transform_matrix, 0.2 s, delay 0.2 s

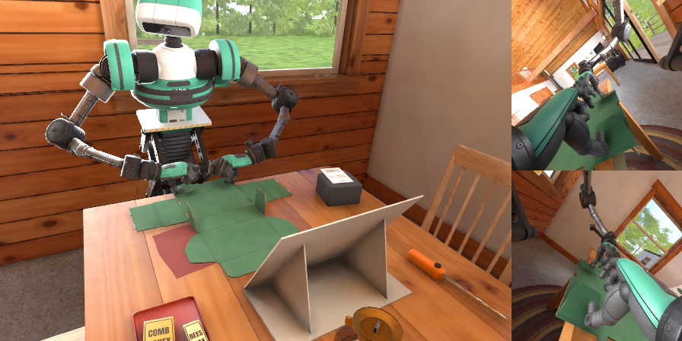R 380 -45 27, 0 52 -85, -3 85 52, 31, tips 16 15 107, 16 78 107, 6 44 75, -10 41 66, -22 39 59. L 378 57 25, 1 -56 -83, -2 83 -56, 30, tips 16 -16 107, 16 -79 108, 6 -44 74, -10 -40 66, -21 -39 60. Base. Camera 1427 -319 607, -80 40 -44, 43 90 4
right matrix: -1.000 -0.028 -0.001 0.380 -0.024 0.853 0.521 -0.045 -0.014 0.520 -0.854 0.027; gripper: 0.031; thumb: 0.016 0.015 0.107; index: 0.016 0.078 0.107; middle: 0.006 0.044 0.075; ring: -0.010 0.041 0.066; little: -0.022 0.039 0.059
left matrix: -1.000 -0.024 0.014 0.378 -0.028 0.830 -0.557 0.057 0.002 -0.557 -0.831 0.025; gripper: 0.030; thumb: 0.016 -0.016 0.107; index: 0.016 -0.079 0.108; middle: 0.006 -0.044 0.074; ring: -0.010 -0.040 0.066; little: -0.021 -0.039 0.060
base: 0.000 0.000 0.000

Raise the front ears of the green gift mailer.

right matrix: -1.000 -0.028 0.004 0.381 -0.023 0.897 0.442 -0.047 -0.015 0.441 -0.897 0.046; gripper: 0.030; thumb: 0.015 0.015 0.107; middle: 0.006 0.043 0.075; little: -0.021 0.039 0.060
left matrix: -1.000 -0.023 0.002 0.384 -0.022 0.941 -0.337 0.070 0.006 -0.337 -0.942 0.074; thumb: 0.016 -0.015 0.107; middle: 0.007 -0.043 0.074
base: 0.000 0.000 -0.001
